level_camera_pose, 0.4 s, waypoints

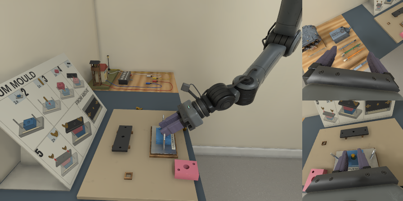R 52 364 512, -82 56 -5, -6 0 100, 30. L 35 184 -82, -56 74 37, 66 14 74, 94. Base. Camera 432, 1 45 89, 100 -2 0
R513591378418556495494500600030 L509546229444574537566514574094 B500500500

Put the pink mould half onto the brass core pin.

R514584375420559488484499599043
